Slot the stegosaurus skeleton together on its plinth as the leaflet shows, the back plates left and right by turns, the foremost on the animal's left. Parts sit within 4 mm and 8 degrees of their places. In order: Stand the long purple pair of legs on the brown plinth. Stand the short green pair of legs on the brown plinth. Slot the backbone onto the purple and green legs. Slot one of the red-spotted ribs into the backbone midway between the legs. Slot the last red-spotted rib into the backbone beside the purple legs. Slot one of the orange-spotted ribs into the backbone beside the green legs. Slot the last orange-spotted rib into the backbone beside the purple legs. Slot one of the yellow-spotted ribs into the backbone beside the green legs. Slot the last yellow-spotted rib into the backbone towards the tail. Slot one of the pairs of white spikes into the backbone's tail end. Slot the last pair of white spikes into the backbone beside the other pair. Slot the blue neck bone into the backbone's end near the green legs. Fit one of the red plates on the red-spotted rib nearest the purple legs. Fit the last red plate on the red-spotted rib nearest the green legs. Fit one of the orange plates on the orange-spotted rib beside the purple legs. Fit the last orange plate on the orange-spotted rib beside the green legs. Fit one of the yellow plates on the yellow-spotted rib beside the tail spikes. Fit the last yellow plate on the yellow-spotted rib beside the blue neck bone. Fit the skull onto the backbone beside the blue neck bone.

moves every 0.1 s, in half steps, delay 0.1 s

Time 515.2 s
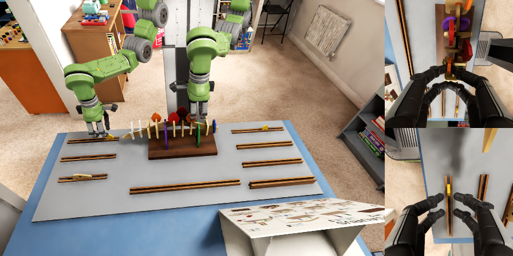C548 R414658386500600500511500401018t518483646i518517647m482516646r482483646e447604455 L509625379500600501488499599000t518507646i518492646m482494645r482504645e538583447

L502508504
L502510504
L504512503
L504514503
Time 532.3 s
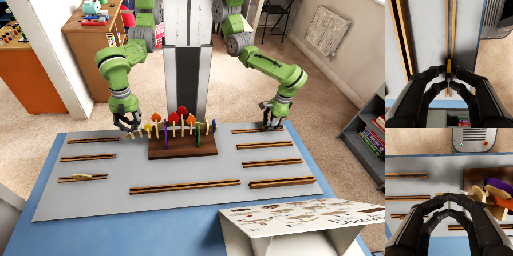C548 R448639376500600500599500511000t518496645i518505645m482505646r482495645e453592452 L595664405500600500490500599003t518509647i518490648m482492647r482508647e558603473

Rm500464474r500536475 L499492503t500478486i500533478m500530480r500470480
Rt500525484i500464475m500463473r500537474 L498480501t500473483i500538473m500534475r500465475
L488468499t500474484i500537474r500466476
L475458495
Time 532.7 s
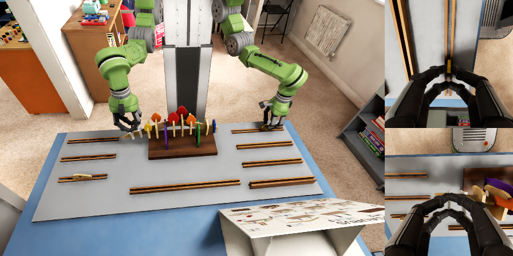C548 R448639376500600500599500511000t518496645i518506645m482504646r482495646e453592452 L595662405499600500490500599000t518507646i518492646m482495645r482505645e558602473

L452450491497500499500
L433444488
L412440482496500502500
L399438478496500502500
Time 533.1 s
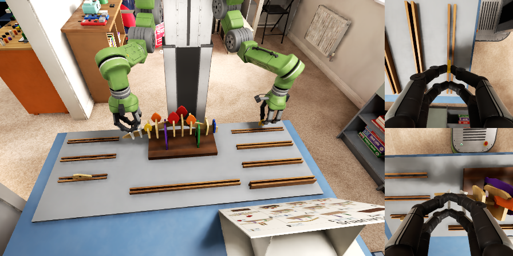C548 R448639376500600500599500511000t518496645i518506645m482505646r482495646e453592452 L586653403500600499490501599000t518507646i518492646m482495645r482505645e556598475

L391436477496500502500
L499502503501500502500
hold
R500500500
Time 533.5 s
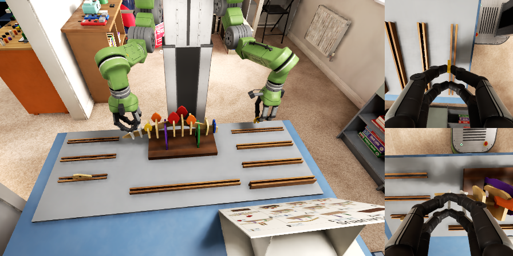C548 R448639377500600500599500511000t518496645i518506645m482505646r482495646e453592452 L580648401501600497489503599000t518507646i518492646m482495645r482505645e555596475

hold
L499500503
hold
Rt500524484m500464473r500536474 Lm500532476r500467476
Ri500465475r500535474 Lr500468476
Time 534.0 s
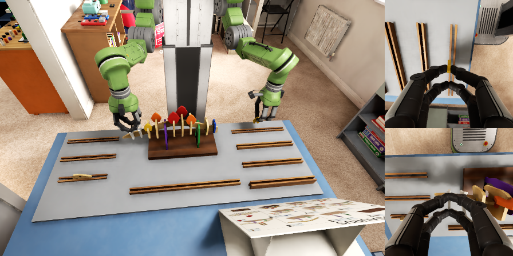C548 R448639376500600500599500511000t518496645i518506645m482505646r482495646e453592452 L580648401500600498489502599000t518507646i518492646m482495645r482505644e555596475

Rt500523484i500466475m500465473
Rt500522484r500534474 Lm500530477r500470477
Ri500467475m500466473r500533474
Rt500521484i500468475m500467473 Lm500529477r500471477
Rt500520484i500469476r500532474 Lm500528478r500472478
Ri500470477m500468474 Lr500473478
Rt500519486i500471478m500469475r500531476 L508508507502502499500m500527479r500474479
Rt500518486i500472478r500530476 L526522511m500526480r500475480
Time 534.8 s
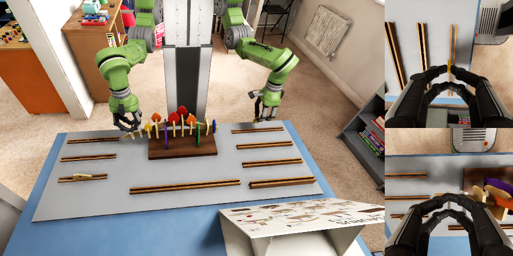C548 R448639376500600500599500511000t518495643i518505644m482505645r482494645e453592452 L580648401500600498489502599000t518507646i518492646m482495643r482505642e555596475

Ri500473479m500470475 L528520510m500524481r500475481
Rt500517487r500529477
Rt500516489i500475482m500473478r500528479 Lm500525482r500474482
R499498503t500511494i500483490m500480486r500520487 Lm500527483r500473483
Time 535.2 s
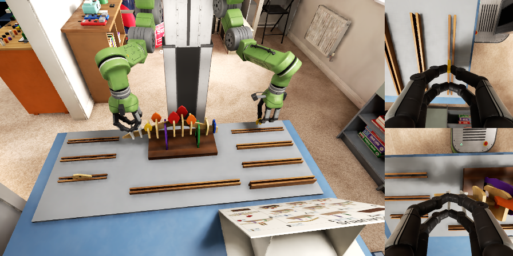C548 R448639376500600500599500511000t518495641i518505642m482505644r482494644e453592452 L584651403500600499490501599000t518507646i518492646m482495641r482505641e556597475

Rt500505498i500491496m500489493r500511493 Lm500528483r500472483
Rt500498501i500500501m500498499r500502499 Lm500529483
Rt500496502i500504503m500502501r500497501 Lm500530482r500471482
Rt500486503i500513505m500515504r500484504 Lr500470481
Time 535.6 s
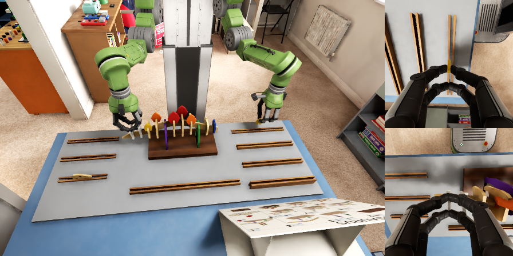C548 R448639376500600500599500511000t518493642i518505643m482505643r482494643e453592452 L584651403500600499490501599000t518507646i518492646m482495642r482505642e556597475

Rt500489502i500509504 Lm500531480r500469481
Rt500493502i500504502m500511502r500489502
Rt500496501m500506501r500494501
Ri500497500m500504500r500496500 Lm500532479r500468479
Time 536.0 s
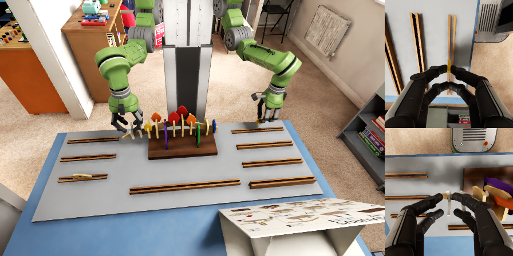C548 R448639376500600500599500511017t518481645i518514647m482518646r482480646e453592452 L584651403500600499490501599000t518507646i518492646m482495643r482505643e556597475

Rt500500501i500497500 Lm500531479r500469479
Rt500501500i500496500 Lm500532479r500468479
Ri500496500m500502500r500498500
Rt500503500i500495499
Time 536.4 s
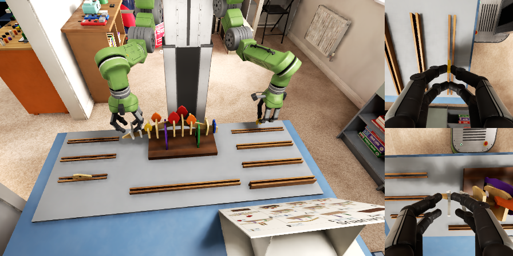C548 R448639376500600500599500511015t518480646i518511647m482520646r482476646e453592452 L584651403501600499490501599000t518507646i518492646m482495644r482505643e556597475

Ri500495499
Rr500499500 Lm500533478r500467478
Rt500503500
Rt500503500
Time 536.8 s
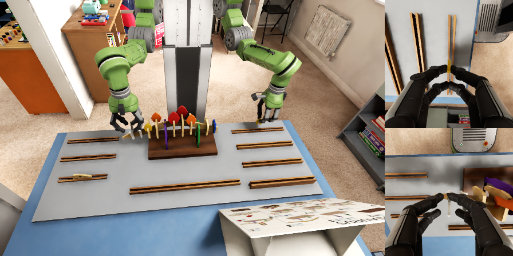C548 R448639376500600500599500511007t518483646i518506646m482521646r482475647e453592452 L584651403501600499490501599000t518507646i518492646m482495644r482505644e556597475

Rt500503500i500499500
Rt500504500i500498500
Rt500504500
Rt500504500
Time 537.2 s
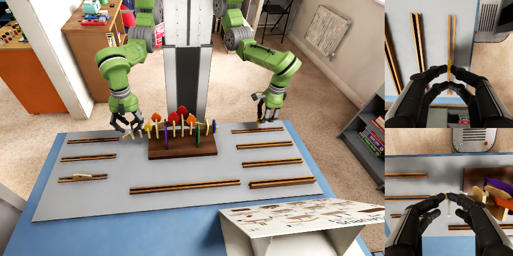C548 R448639376500600500599500511002t518487646i518505647m482521646r482475647e453592452 L584651403501600499490501599000t518507646i518492646m482495644r482505644e556597475

Rt500504500i500499500
Rt500504500
Rt500504500
Rt500505500
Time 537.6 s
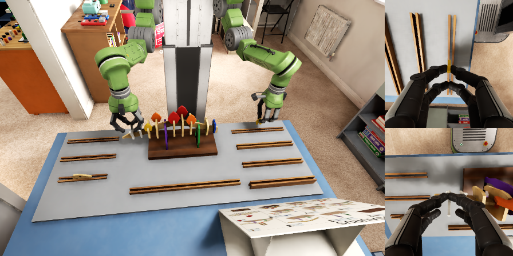C548 R448639376500600500599500511000t518491647i518505647m482521646r482475647e453592452 L584651403501600499490501599000t518507646i518492646m482495644r482505644e556597475

Rt500504498i500492497m500494499r500507499
Rt500502498i500494497 L497494499
R501496502t500497499i500501499m500494500r500508500 L490484494
R499494503t500494500i500508500m500497501r500506501e501504497 L476472483e502494486
R499492503t500494500i500510500r500505501e500508496 L458466470e502496478
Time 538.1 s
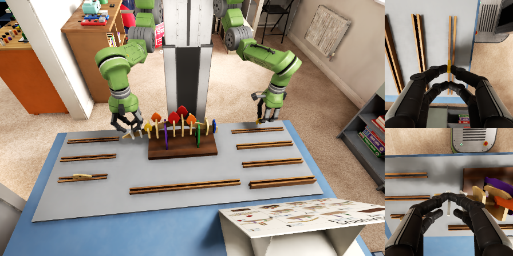C548 R448639376500600500599500511000t518491646i518505647m482516645r482481646e453592452 L583650402501600499490501599000t518507646i518492646m482495644r482505644e556597475

R499492503 L439460457498500501500e500492469
Rt500501500i500499500e499496498 L423454447e498490461
Rt500505500i500495500m500495500r500506500 L412450448496500502500e493486461
Ri500495500 L407450456496500502500e490486463
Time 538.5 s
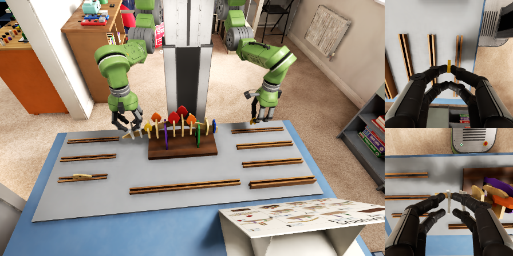C548 R448638377500600500599500511011t518486646i518513647m482515647r482485647e453593452 L572642394501600498490502599000t518507646i518492646m482495644r482505644e556595469

Rt500505500i500495500m500495500r500506500 L407450467496500502500e484484470
Rt500505500i500495500m500495500r500506500 L403452478496500502500e483486475
Rm500495500r500506500 L401458492496500502500e480488483
Rt500504500m500495500 L403462503496500502500e480490492
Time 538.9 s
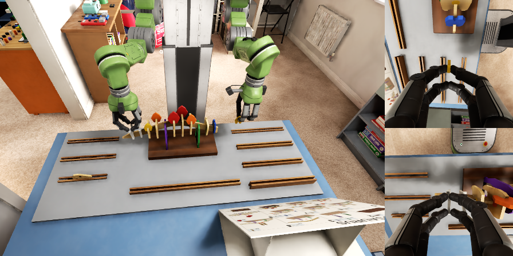C548 R448638376500600500599500511000t518492647i518507647m482509647r482491647e453592452 L552632386500600496490504599000t518507646i518492646m482495644r482505644e553592462

Rt500504498i500493497m500494498r500506497 L407470512e478494498
R500502500t500505498i500492497m500494497r500507497 L413478518496500502500e480498501
Rm500494497e500502496 L429492519e483506502
R501504502 L446504517
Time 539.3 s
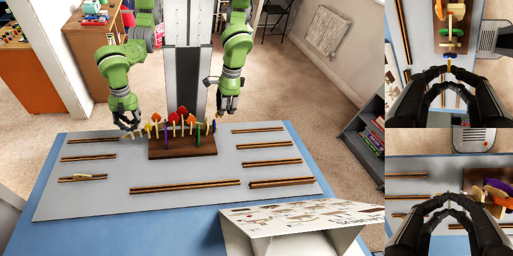C548 R448638376500600500599500511000t518494647i518506647m482507647r482494647e453592452 L532626387500600493490507599000t518507646i518492646m482495644r482505644e548591462

L467516510
L485520506
Rt500510495i500485493m500487494r500514493 L497516504
Rt500515492i500478488m500480489r500521488
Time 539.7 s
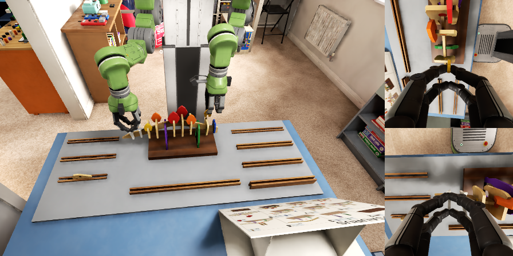C548 R448639376500600500599500511000t518494647i518506647m482507647r482494647e453593452 L524628389500600493490507599000t518507646i518492646m482495644r482505644e546593463

Rt500514493i500479489m500481490r500520489
Rr500519490 L501500502
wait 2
Rt500514493i500479488m500480490r500520489
Rt500515493i500478488r500521489
Rt500515492i500477487m500479489r500522488
hold
Rt500516492i500476486m500478488r500523487
Rt500516491i500475485m500477487
Rt500517491i500474485r500524486
Rm500476486r500525485
Ri500473484
Rt500518490m500475485r500526484
Rt500519490i500472483m500474485r500527484
Rt500519489i500471482m500474484r500527483
Rt500520489m500473484r500528483
Ri500470481m500472483r500529482
Rt500520488i500469480 L499500503
L496502502
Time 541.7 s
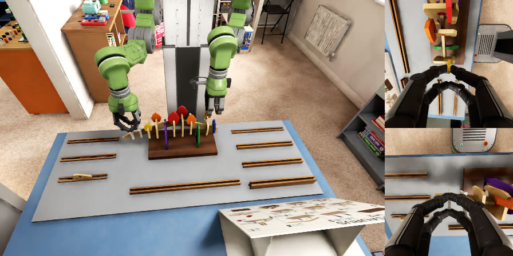C548 R448639376500600500599500511000t518495646i518505647m482505646r482495646e453593452 L524629389500600493490507599000t518507646i518492646m482495644r482505644e546594463

Rt500521488m500471482r500530481 L496510502
L499518503
L499518503
L501510502
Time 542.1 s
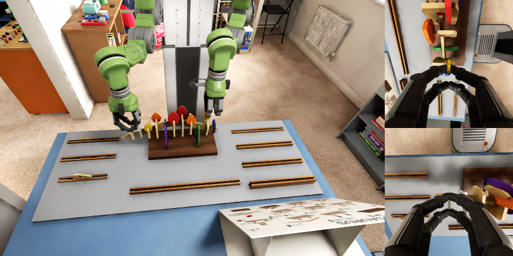C548 R448639376500600500599500511000t518496646i518505647m482505646r482495646e453593452 L524632389500600493490507599000t518507646i518492646m482495644r482505644e546595463

Ri500468479m500470481r500531480 L501506502
L501506502
L501510502
L501514502t501475485i499537474
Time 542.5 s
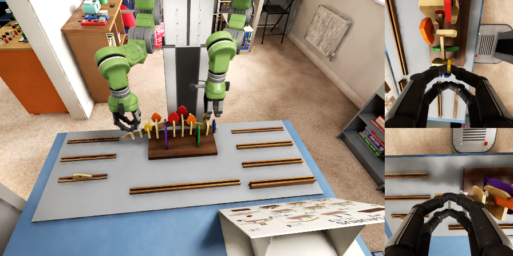C548 R448639376500600500599500511000t518496646i518505647m482505646r482496646e453593452 L524633389499600493490507599000t518507646i518492646m482495644r482505644e546596463

L501514502
Rt500521487 L501516502
L501514502
L501508502
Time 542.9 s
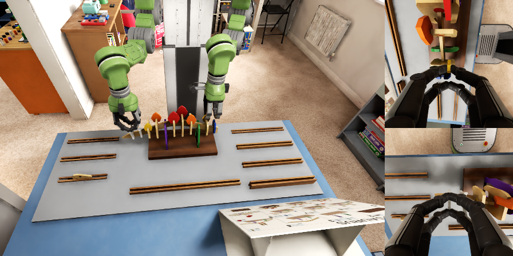C548 R448639377500600500599500511000t518496646i518505647m482505646r482496646e453593452 L523635389499600493490507599000t519507646i518492646m482495644r482505644e547597463

hold
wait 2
L501502502503500501500
L502500499504500500500
L502500499504500500500
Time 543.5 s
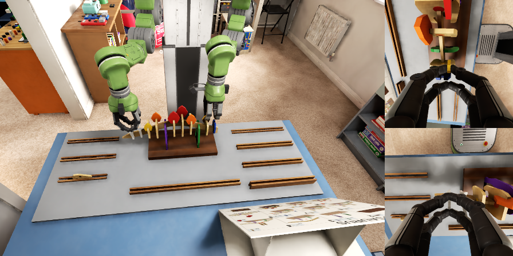C548 R448639376500600500599500511000t518496646i518505647m482505646r482496646e453593452 L523636389499600493490507599000t519507646i518492646m482495644r482505644e547597463

Rt500521488m500471481r500530480 L502500499504500500500t500481489i499530482m500526484r500474484
R501494502t500514492i500477486m500479488r500521487 Lt500493497i500511495m500510496r500490496
R501490502t500499498i500496496m500497497r500503496 Lt500501500i500499500m500499500r500501500
R498486501500498500500t500489500i500510499m500510500r500489500 L501500502t500501500
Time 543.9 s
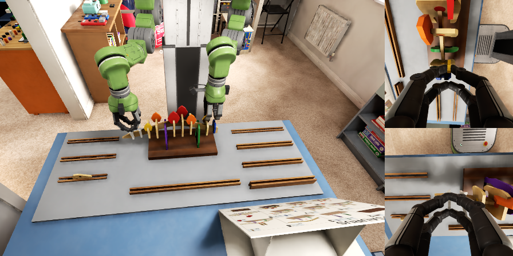C548 R448639376500600500599500511000t518496646i518505647m482505646r482495646e453593452 L524636389499600496490504599000t519508646i518492646m482495645r482505645e546596462

R495486498500494500500t500489501i500512500m500511501r500488501 Lt500501500i500498500m500499500r500501500
R488486490499486498500t500491501 Lt500502500i500498500m500499500r500501500
R483486484500480496500 L501498502t500503500i500496500m500497500r500503500
R473486478500472496500r500498500 L501494502500502500500t500503499i500495500
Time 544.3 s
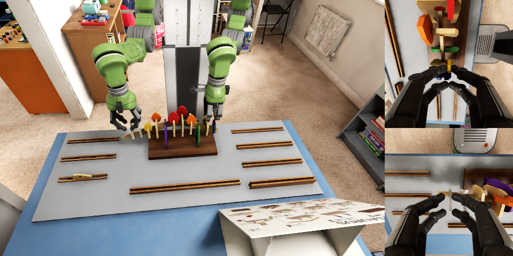C548 R447636375501600500599499516014t518484647i518515646m482515646r482485647e453591450 L524636389499600496490504599005t519511646i518490646m482492645r482507645e546596462

R468488474500466496500 L501492502500506500500m500497500r500503500
R466494473499462494500 L504490503501512502500t500501500m500496500r500504500
R465500471499462494500 L504488503499520503500t500503501i500497500m500494501r500506501
R465504471497462495500 L505486502498526505500t500503501r500506501
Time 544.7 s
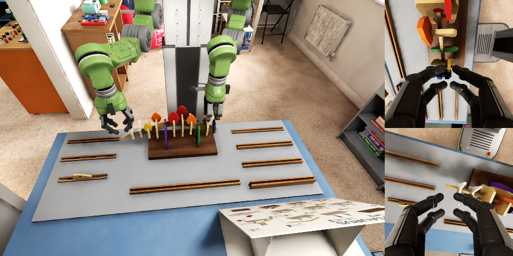C548 R441634370505600501592495538018t518483646i518517646m482516647r482483647e450587444 L524634389498600496494503600012t519513646i518485646m482489645r482511645e546595461

R465506471497462495500 L507484501498532505500m500496501
R465510471496462493500 L507484501498536505500
R464512469495462494500 L507486501498538505500t500501500
R465516471495462494500 L507490501497538506500e505494502
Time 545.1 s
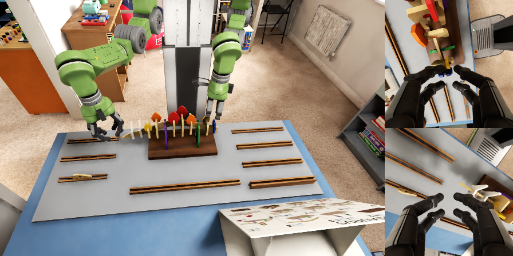C548 R433636363509600502578492562018t518483646i518517646m482516647r482483647e446585436 L525632389494600496516505599017t519516647i518483646m482484646r482516646e547595461

R465518471495462494500 L507492501496536505500
R465520471495462494500 L508496503496536505500
R465520471493462495500 L508498503497538506500
R465520471493462495500 L507500501495538507500
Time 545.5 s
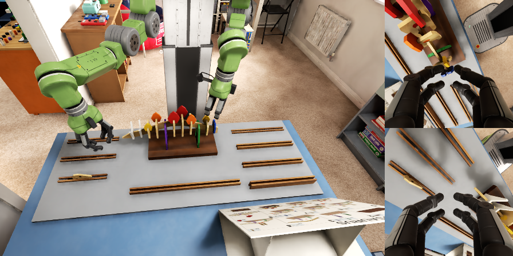C548 R426640357514599502558490581018t518483646i518517646m482516647r482483647e441583429 L526630388489599496541508591018t519517647i518483646m482484646r482516646e548594462

R465522471493462495500 L507502501494536505500
R465524471492462493500e471500461 L510504502494536505500e506502503
R465524471492462493500 L510504502494536505500
R465524471492462493500 L508506503494536505500
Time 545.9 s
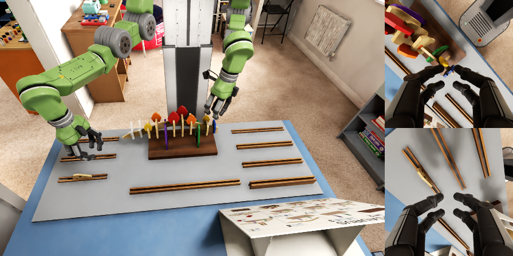C548 R418645350519598503533491594018t518483646i518517646m482516647r482483647e435582421 L527630388484599495563514576018t519517647i518483646m482484646r482516646e549596462

R465524471490464494500 L507506501494536505500
R467526472490464494500 L507506501491536505500
R468526474491466496500 L508506503491536505500
R473526478492472497500 L510508502491536505500
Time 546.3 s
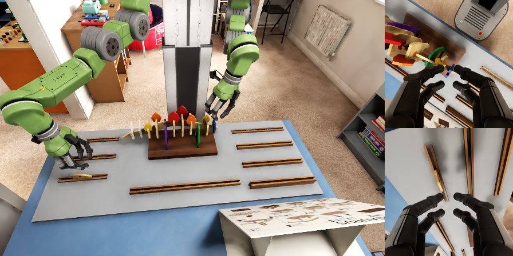C548 R411651344523597503506495600018t518483646i518517646m482516647r482483647e428578412 L528632388479598495580520557018t519517647i518483646m482484646r482516646e550598463

R481526485494480497500 L510508502492536506500
R491522491495488498500 L508506503489536506500
R496516497496494500500 L507504501489534506500
R499510503 L505504502493522504500
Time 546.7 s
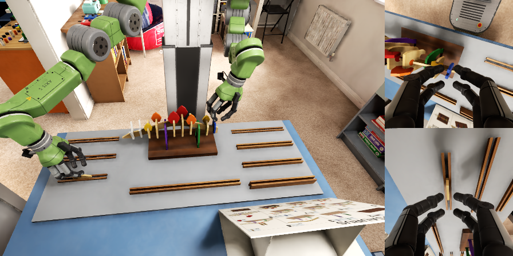C548 R407656340526597503490499599018t518483646i518517646m482516647r482483647e423575405 L529633388474596495591526533018t519517647i518483646m482484646r482516646e551600463

hold
hold
hold
hold
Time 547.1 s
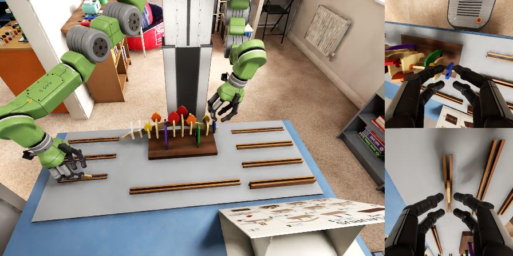C548 R406658339526597502489500599018t518483646i518517646m482516647r482483647e422576405 L530634388472596495593529523018t519517647i518483646m482484646r482516646e552602463

hold
R504496503 L504498503
R505496502
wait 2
R502496504
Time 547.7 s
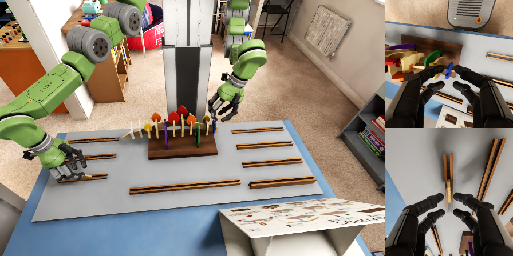C548 R407658339525597502489500599018t518483646i518517646m482516647r482483647e423576405 L530634388472596495593529523018t519517647i518483646m482484646r482516646e552601463

hold
L504500503498508501500
L505502502493522504500
L510504502489532506500
L510504502489536506500
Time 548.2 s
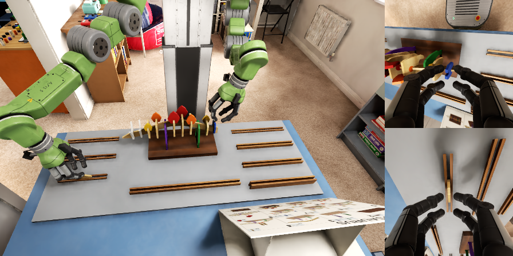C548 R407658339525597502489500599018t518483646i518517646m482516647r482483647e423576405 L531634388470595495594531513018t519517647i518483646m482484646r482516646e552602463

L509502500487536505500
L507500501487534505500
L508498503487534505500
L508498503487534505500
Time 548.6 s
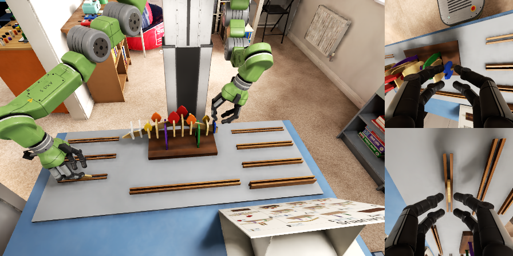C548 R407658339525597502489500599018t518483646i518517646m482516647r482483647e423576405 L532635387465594495593534486018t519517647i518483646m482484646r482516646e553604463

L507498501485534506500
L507498501485534506500
L508498503485534506500
L508498503485534506500
